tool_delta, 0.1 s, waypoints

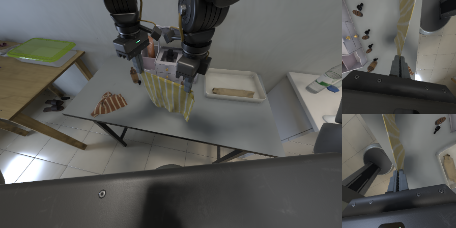R 59 283 287, 0 100 1, 48 0 88, 4. L -121 283 384, 0 100 0, -48 0 -88, 2. Base. Head -5 58. Camera 559, 0 85 53, 100 0 0

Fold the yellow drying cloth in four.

R498502501500499500496 L499498502500499502498 E496498
